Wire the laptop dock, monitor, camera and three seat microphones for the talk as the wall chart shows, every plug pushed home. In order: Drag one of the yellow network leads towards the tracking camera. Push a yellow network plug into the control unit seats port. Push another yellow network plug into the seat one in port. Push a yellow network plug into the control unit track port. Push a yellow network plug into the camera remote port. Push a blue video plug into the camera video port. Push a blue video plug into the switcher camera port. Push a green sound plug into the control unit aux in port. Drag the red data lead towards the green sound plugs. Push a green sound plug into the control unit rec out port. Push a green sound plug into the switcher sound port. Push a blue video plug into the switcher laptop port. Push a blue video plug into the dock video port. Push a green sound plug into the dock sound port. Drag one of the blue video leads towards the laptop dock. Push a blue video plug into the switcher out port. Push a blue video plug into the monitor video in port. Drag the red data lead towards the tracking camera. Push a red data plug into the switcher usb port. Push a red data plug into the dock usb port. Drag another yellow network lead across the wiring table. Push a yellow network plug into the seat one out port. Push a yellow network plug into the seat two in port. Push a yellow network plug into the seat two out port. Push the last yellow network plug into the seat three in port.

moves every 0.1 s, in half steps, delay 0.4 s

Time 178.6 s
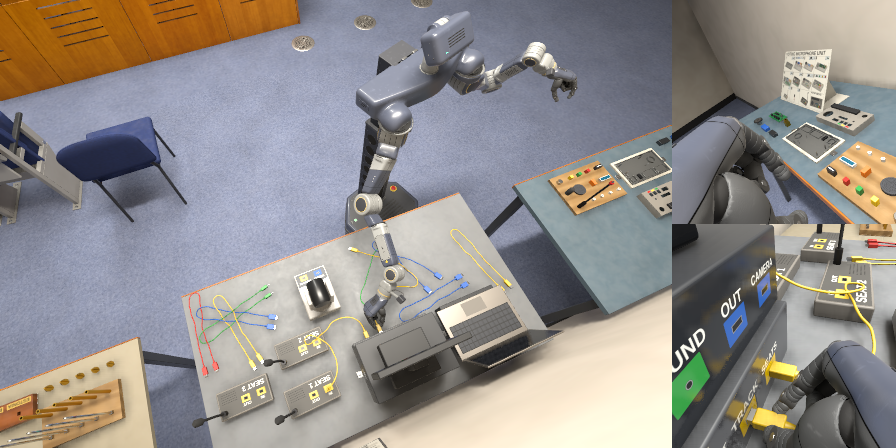C565 R543859304521580443407498462003t515533625i516557626m507545563r490543556l478542551e533808417 L735762519534588467406534496017t515476624i515431625m506456574r490460566l478461559e682793575

R518500484
R518500484t505535483
hold
hold
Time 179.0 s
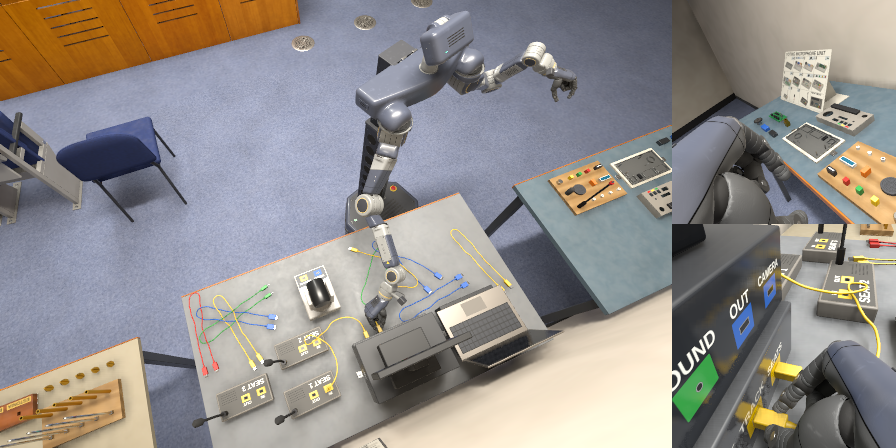C565 R543859303521579443407498463003t515533625i516557627m507545563r490543556l478542551e534807416 L735762519534588467406534496017t515476624i515431625m506456574r490460566l478461559e682793575

R516502485
R515502487
R511502491
R506500497
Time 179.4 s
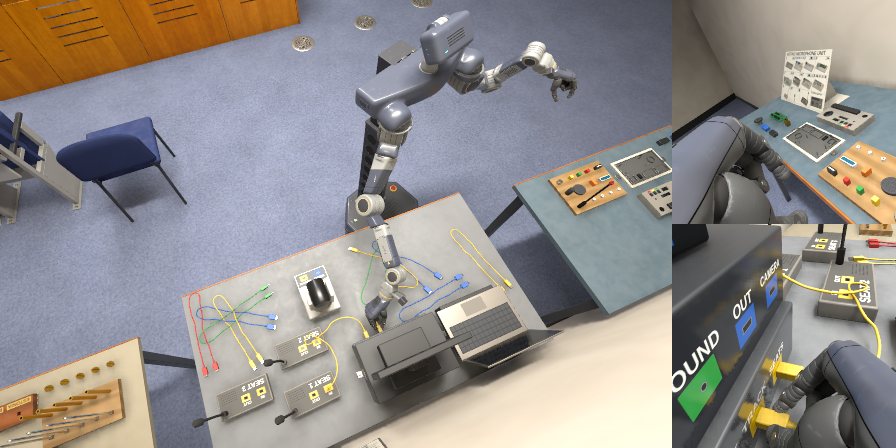C565 R544859303521580443407498463002t513534624i516558627m507545563r490543556l478542551e535807415 L735762520534588467406534496017t515476624i515431625m506456574r490460566l478461559e682793575

R500500503
R497500506
hold
hold
hold
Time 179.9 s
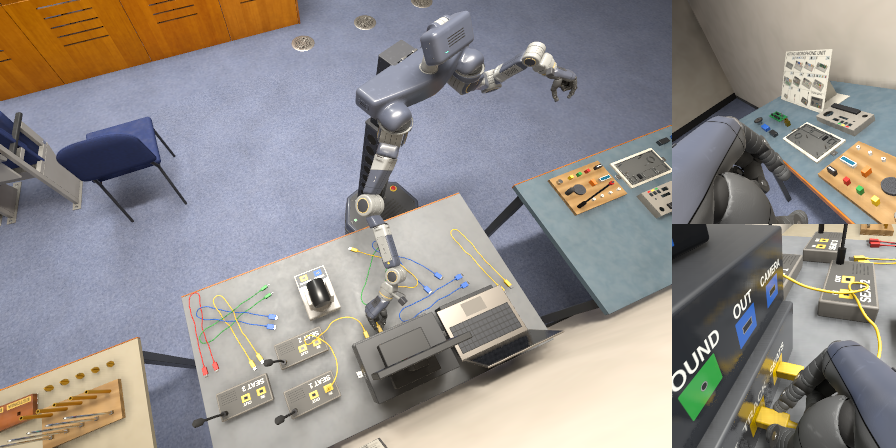C565 R544859303522579443407498462002t514534624i516558627m507545563r490543556l478542551e534808416 L735763519534588467406534496017t515476624i515431625m506456574r490460566l478461559e682793575

Rt501518494i503480493
Rt499500500i499500500
Rt500499500i500501500
Rt500497500i500502500
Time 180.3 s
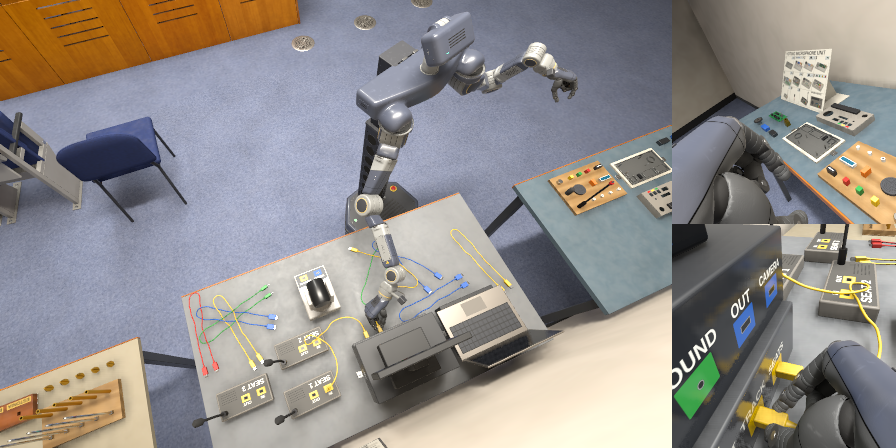C565 R544859303522579443408498462002t515534624i516558627m507545563r490543556l478542551e533808417 L735763519534588467406534496017t515476624i515431625m506456574r490460566l478461559e682793575

R497496506t500497499i500503499
R496490510t500493499i499508498m500500502r500499502l500499501
R492482517t500493500i499511498m500501504r500497503l500498505e482506514
R488476525t501495500i500507499m500500505r500498506l500499504
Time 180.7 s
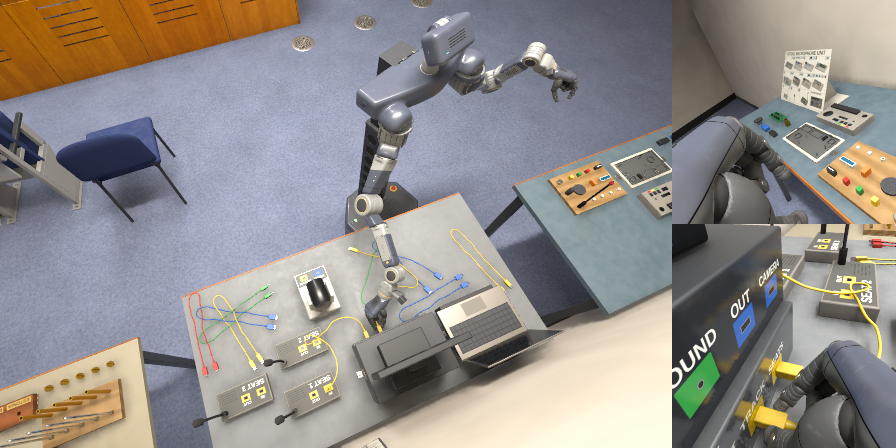C565 R544859304522579443408498461006t515532625i515561627m507545563r490543556l478542551e533808417 L735763519534588467406534496017t515476624i515431625m506456574r490460566l478461559e682793575

R489462530t500499500i500501500m500497506r500499504l500499503
R493446534501498501500m500498507l501499504
R500422533503496506500m500498504r500500502l501499504
R507400531505492507500r500500502l501500504e476492505
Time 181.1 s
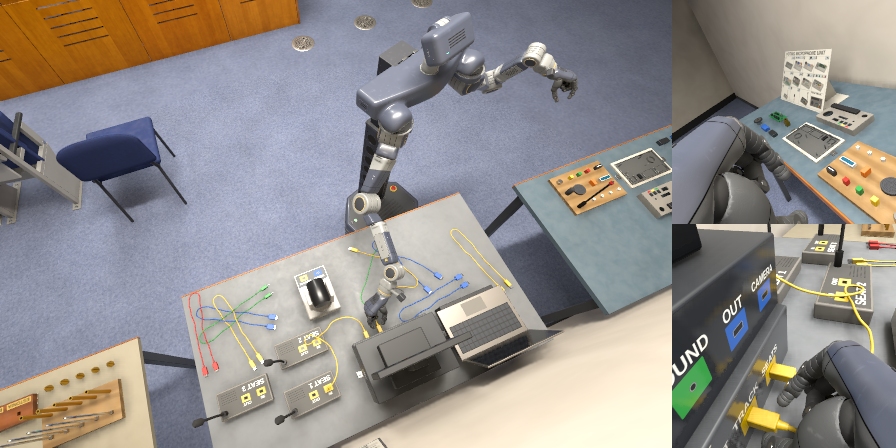C565 R543856306522579443408498461017t515526624i515570625m507545566r490541558l478540553e531809419 L735763519534588467406534496017t515476624i515431625m506456574r490460566l478461559e682793575

R514388529506486511500m499501502r500500502e471482496
R518386527508478515500r500500502e472474486
R523386529508472518500r500500502e472468480
R524386530509470519500r500500502e471462476
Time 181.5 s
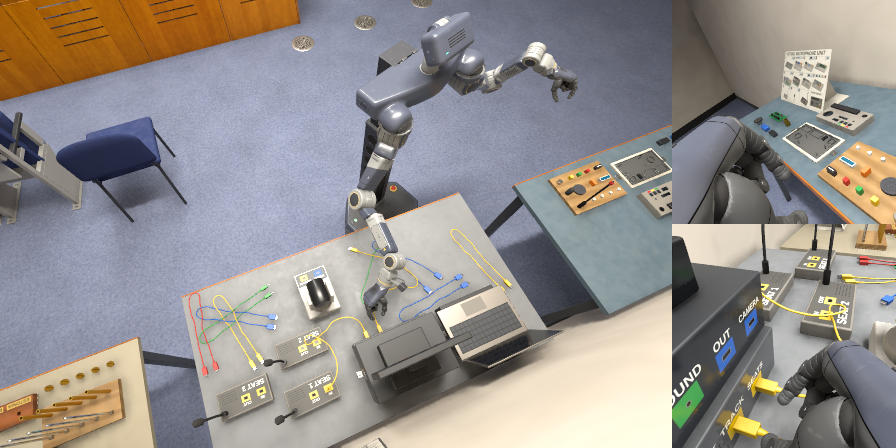C565 R542843313521580444409496459015t515525624i515569626m507543572r490540562l479539558e527812425 L735762519534588467406534496017t515476624i515431625m506456574r490460566l478461559e682793575

R526388534508468521500e470458473
R526390537507464520500e470452473
R526392543507462520500e471450476
R526394548504462520500e474450479
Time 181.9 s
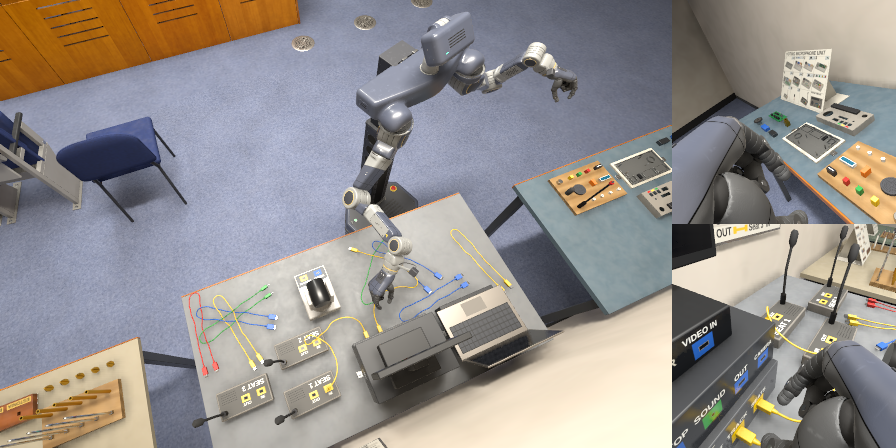C565 R546819320521586452418489444016t515525624i515569626m506544574r490540565l479539560e521807423 L735763519534588467406534496017t515476624i515431625m506456574r490460566l478461559e682793575

R528398555499462518500e474452484
R527402562498462517500e473456489
R525410571496460513500e474462496
R522416577492460509500e473472505
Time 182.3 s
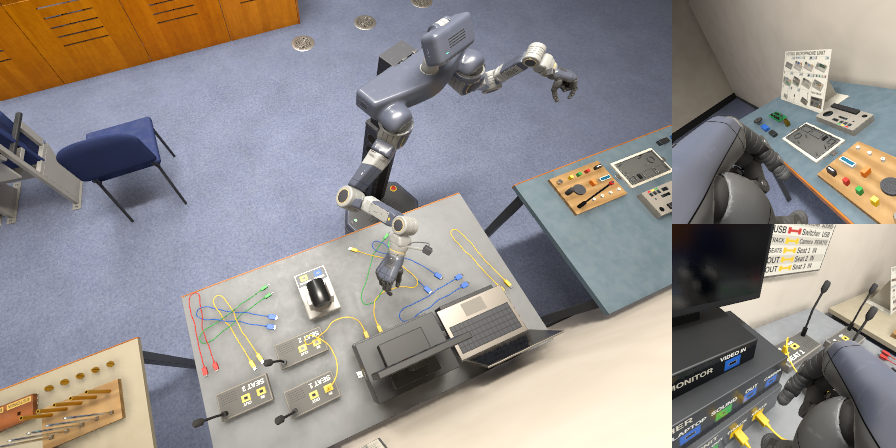C565 R552795328518591462438481424016t515525624i515569626m506544574r490540566l479539560e514797418 L735763519534588467406534496017t515476624i515431625m506456574r490460566l478461559e682793575

R517426583489462503500e472486515
R511440583490466496500e477498522
R506458568493474493500e483506522
R502474548494480492500
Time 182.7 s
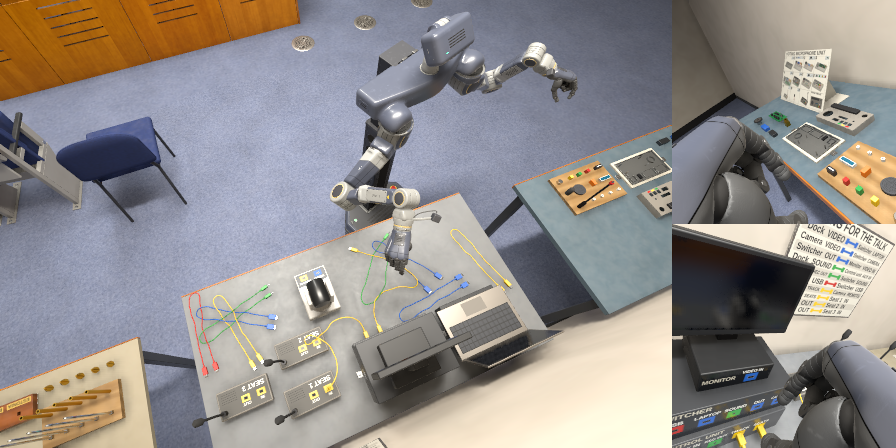C565 R559773345518592464469471409016t515525624i515569626m506544574r490540566l479539560e507786416 L735763519534588467406534496017t515476624i515431625m506456574r490460566l478461559e682793575

R500488524
hold
hold
hold
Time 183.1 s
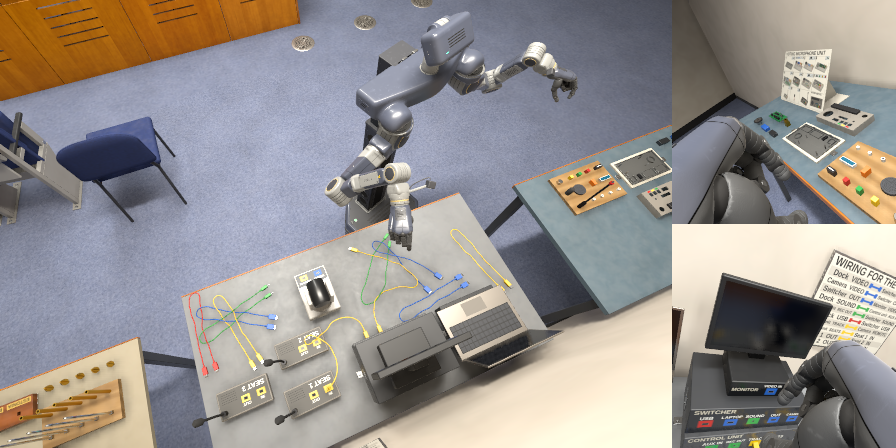C565 R561763358527589463486466407016t515525624i515569626m506544574r490540566l479539560e503786420 L735762519534588467406534496017t515476624i515431625m506456574r490460566l478461559e682793575

R497498503
B499496499
B496490496
B493482493
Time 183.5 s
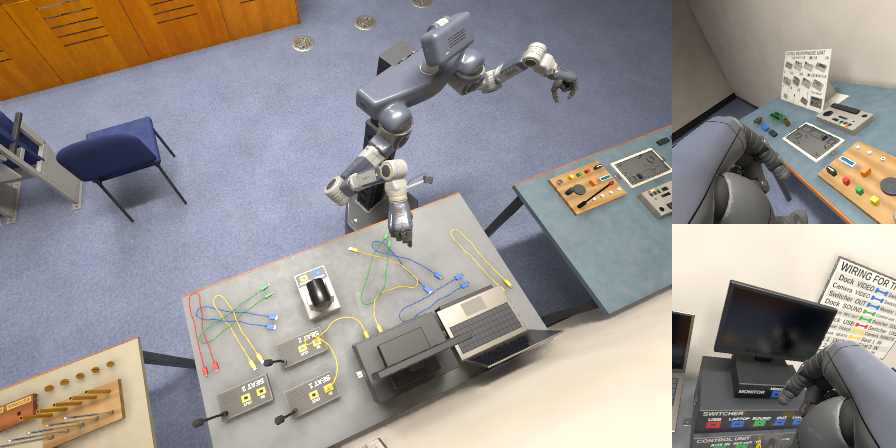C565 R562763360530588463488466407016t515525624i515569626m506544574r490540566l479539560e503787421 L735763519534588467406534496017t515476624i515431625m506456574r490460566l478461559e682793575

B491475490
B489467488
B487461486
B484456484
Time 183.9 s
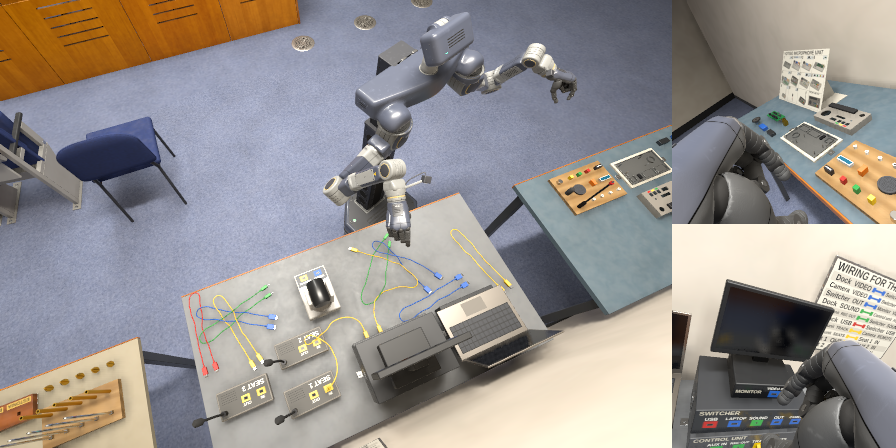C565 R559762360529588463487465407016t515525624i515569626m506544574r490540566l479539560e500787421 L733763517533588467406534497017t515476624i515431625m506456574r490460566l478461559e681793574

B482451481
B480446479
B479442478
B477439477
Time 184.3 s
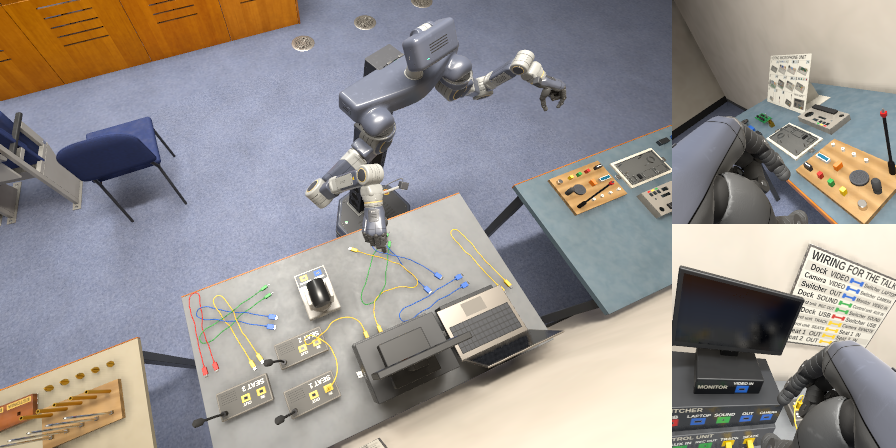C565 R537762354528588462483466408016t515525624i515569626m506544574r490540566l479539560e484788418 L718763504532588466406534500017t515476624i515431625m506456574r490460566l478461559e670793565

B476436476
B476434475
B476433474
B475433474
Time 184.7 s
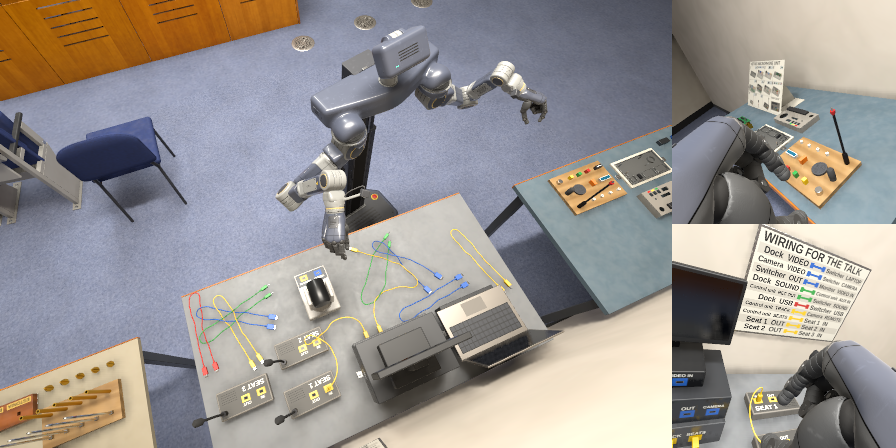C565 R503762348525588460477465409016t515525624i515569626m506544574r490540566l479539560e455787415 L693763486530588463406534506017t515476624i515431625m506456574r490460566l478461559e650793550

B475434475
B476435476
B477438476
B478441477
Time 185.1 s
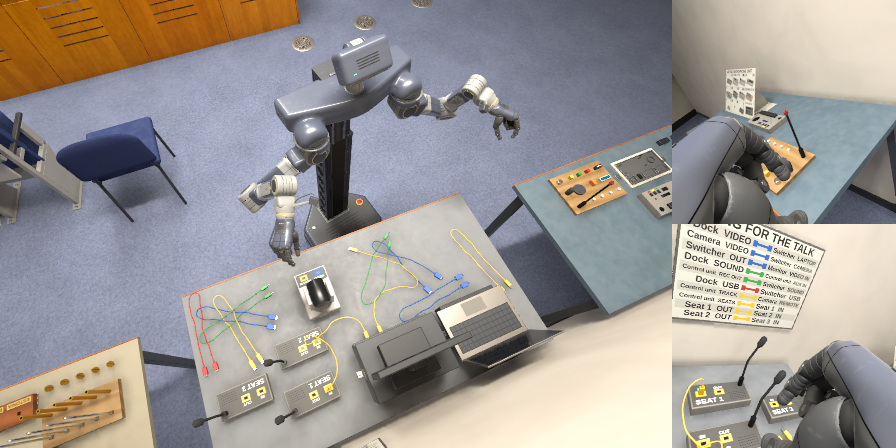C565 R461763343522588459470466411016t515525624i515569626m506544574r490540566l479539560e420787414 L662763466527588461407534513017t515476624i515431625m506456574r490460566l478461559e624793533

B480444479
B481448481
B483453482
B485459484
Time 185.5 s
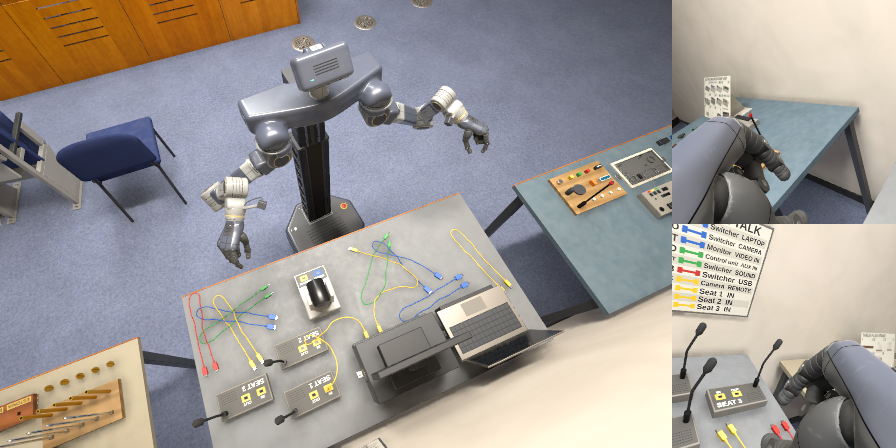C565 R421763341519588457464466413016t515525624i515569626m506544574r490540566l479539560e384787415 L629762449524588460408535520017t515476624i515431625m506456574r490460566l478461559e597793519

B488465487
B490472490
B493479492
B495486494
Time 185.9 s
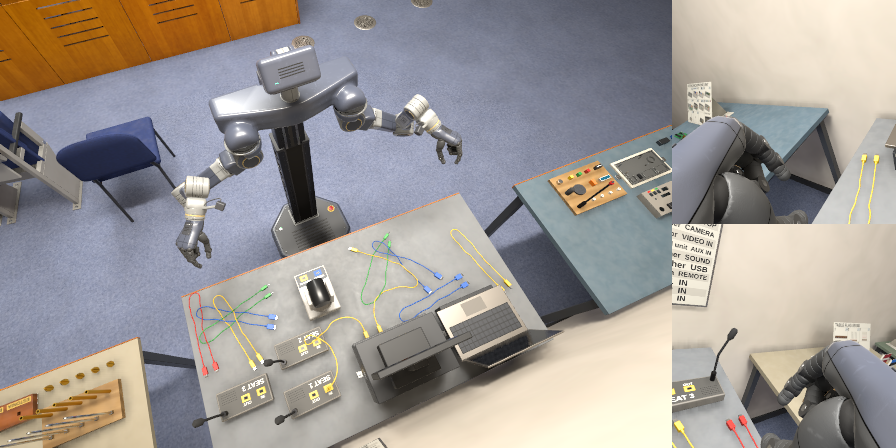C565 R389763342517588456459466415016t515525624i515569626m506544574r490540566l479539560e356787418 L604762438522588458410535526017t515476624i515431625m506456574r490460566l478461559e574793509

hold
hold
hold
hold
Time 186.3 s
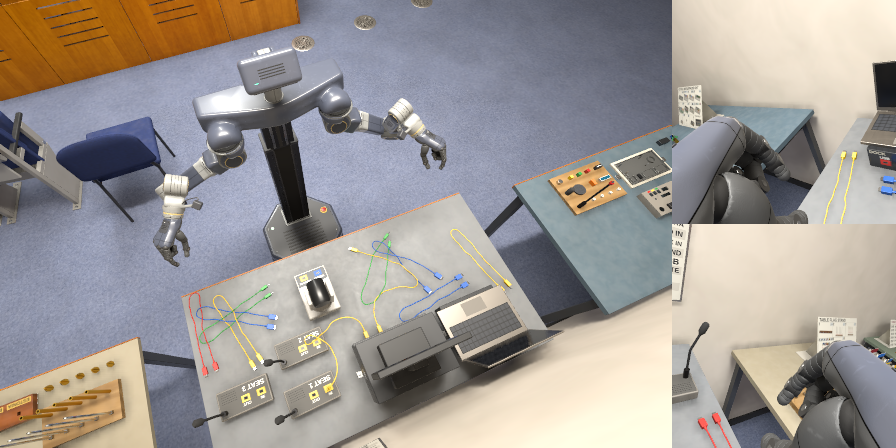C565 R373763343516588456456466417016t515525624i515569626m506544574r490540566l479539560e340787420 L590762433521588458411535528017t515476624i515431625m506456574r490460566l478461559e562793504

hold
hold
L486506492499508502500t500498500i500501500
L475518481498518504500t501494499i501505499m500500499r500500499l501500499
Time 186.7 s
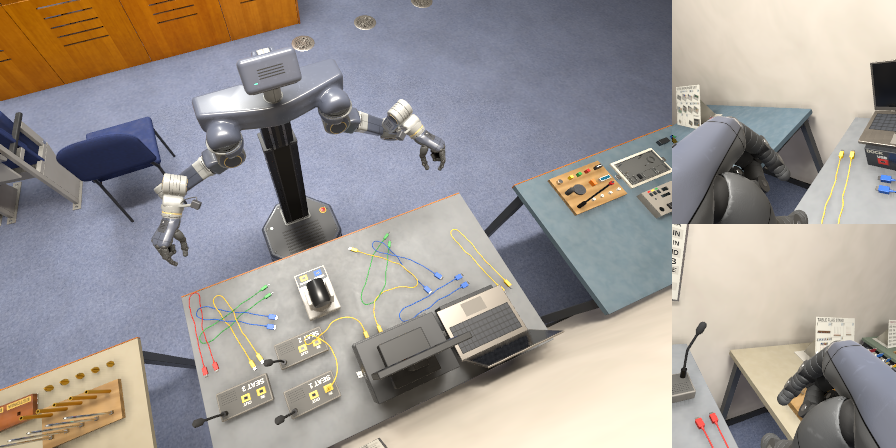C565 R373762343515588455456466417016t515525624i515569626m506544574r490540566l479539560e339787421 L591763432520588458410534528017t515476624i515431625m506456574r490460566l478461559e560793503

L466538471497530507500t500497500i500502500m500501500r499500500l501500500
L459556464497540512500t500501500i499500500r500500501
L451570456498548514500m500500501r500500501
L445578449498552516500
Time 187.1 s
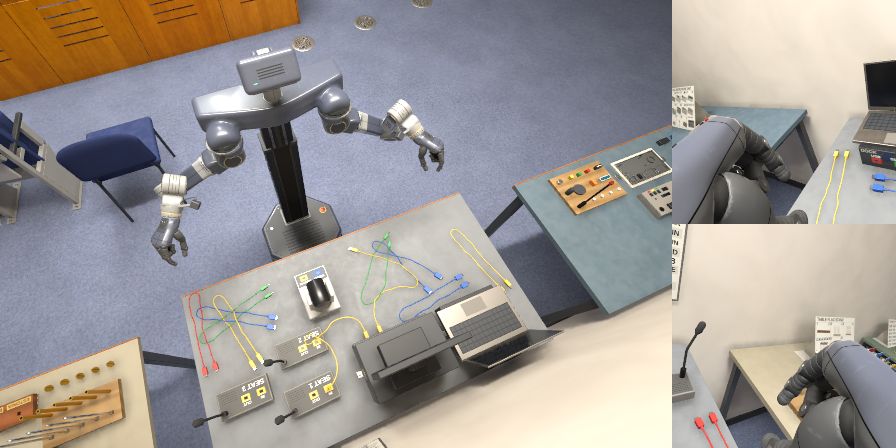C565 R372763343515588455456466417016t515525624i515569626m506544574r490540566l479539560e339787421 L588764431518588457411534532016t515475624i515431625m506456574r490460566l478461559e560794503

L444582447498550516500e449552488
L444584447500550515500e455542488
L446586448502550516500e464534483
L444586447502550516500e472526478
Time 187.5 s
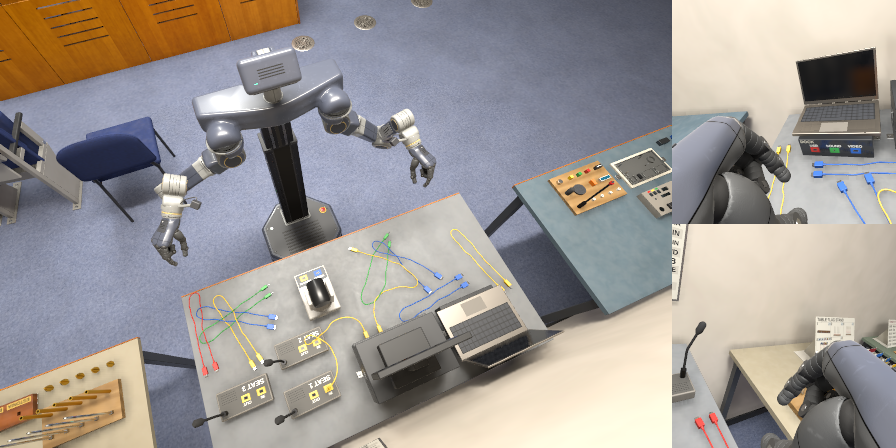C565 R373762343515588455456466417016t515525624i515569626m506544574r490540566l479539560e338787421 L578777422495588453423527558014t515474624i515432625m506457574r490460566l479461559e552804501

L446588448505548515500
L446588448505548513500
L446588448506548511500
L446588448507548509500
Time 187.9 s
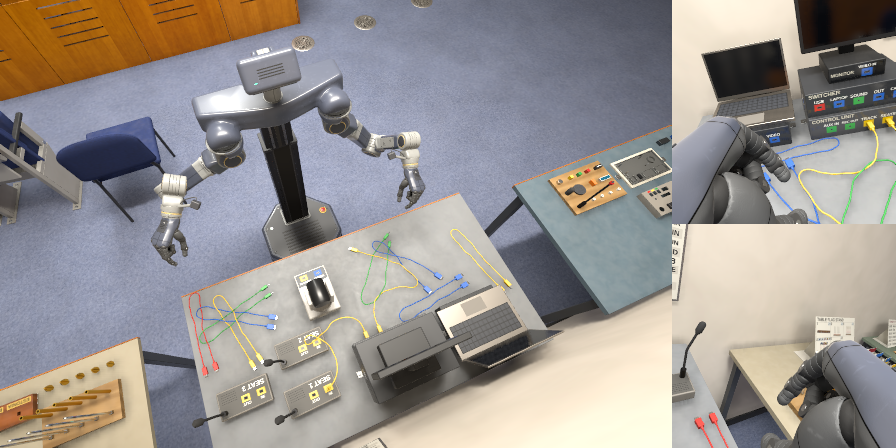C565 R373763343515588455456466417016t515525624i515569626m506544574r490540566l479539560e338787421 L563798408465586463451517586015t515474624i515432625m506456574r490460566l479461559e541815496

L445590449509548510500
L448592453510546508500
L449596455508546507500e524482447
L449598460509544506500e522480442
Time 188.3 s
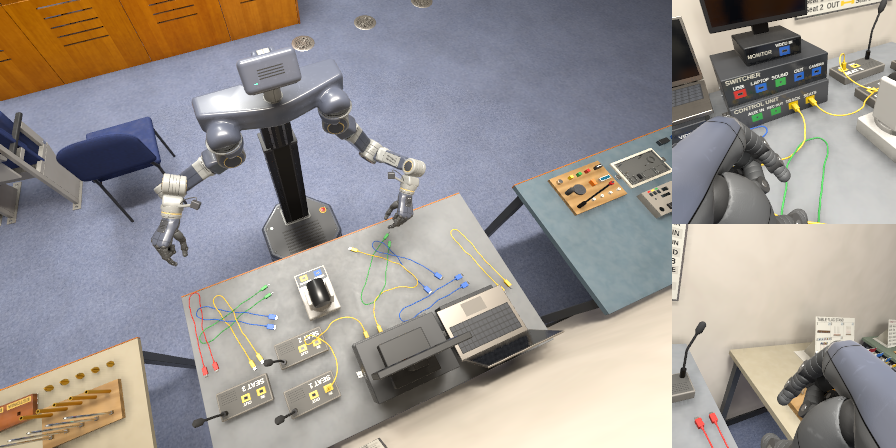C565 R373763343515588455456466417016t515525624i515569626m506544574r490540566l479539560e338787421 L552815399448583481480510597015t515474624i515432625m506456574r490460566l479461559e540816491

L454596470506540502500e512484440
L458592481504534502500e501488444
L470574494502522501500
L482550501500510500500
